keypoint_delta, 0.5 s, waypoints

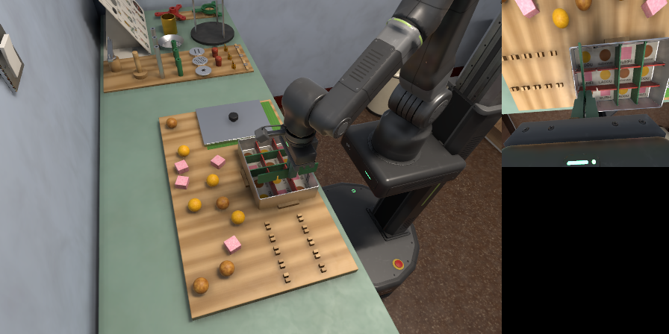R 124 624 505, 1 100 -1, -28 1 96, 2. Base. Camera 749, 2 77 64, 100 -3 0

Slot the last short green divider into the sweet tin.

R494512529499501507501501498 B500500500
